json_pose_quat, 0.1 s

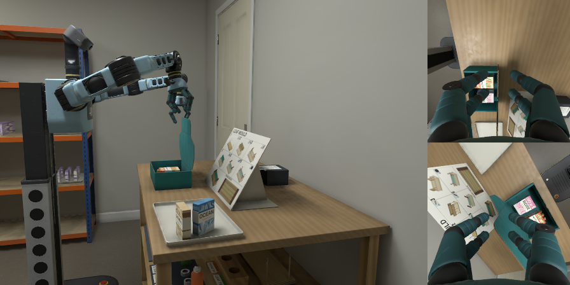R 520 -217 360, 17 -18 -97, -79 57 -24, 31, tips 19 -23 131, 19 24 131, -19 25 131, -19 -26 131. L 565 98 285, 0 0 -100, 100 -1 0, 34, tips 19 25 131, 19 -25 132, -19 -25 132, -19 25 132. Base. Camera 269 -1598 414, 27 95 -14, 96 -28 1
{"right": {"position": [0.520, -0.217, 0.360], "rotation": [0.038, -0.449, 0.885, -0.118], "gripper": 0.031, "thumb": [0.019, -0.023, 0.131], "index": [0.019, 0.024, 0.131], "middle": [-0.019, 0.025, 0.131], "ring": [-0.019, -0.026, 0.131]}, "left": {"position": [0.565, 0.098, 0.285], "rotation": [0.001, -0.710, -0.704, 0.002], "gripper": 0.034, "thumb": [0.019, 0.025, 0.131], "index": [0.019, -0.025, 0.132], "middle": [-0.019, -0.025, 0.132], "ring": [-0.019, 0.025, 0.132]}, "base": [0.000, 0.000, 0.000]}

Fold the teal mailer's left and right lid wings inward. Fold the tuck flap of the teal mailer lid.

{"right": {"position": [0.536, -0.243, 0.340], "rotation": [0.020, -0.551, 0.830, -0.084], "gripper": 0.022, "thumb": [0.019, -0.018, 0.131], "index": [0.019, 0.019, 0.131], "middle": [-0.019, 0.020, 0.131], "ring": [-0.019, -0.021, 0.131]}, "left": {"position": [0.565, 0.087, 0.277], "rotation": [0.000, -0.710, -0.704, 0.003], "gripper": 0.026, "thumb": [0.019, 0.020, 0.131], "index": [0.019, -0.019, 0.132], "middle": [-0.019, -0.019, 0.132], "ring": [-0.019, 0.020, 0.132]}}
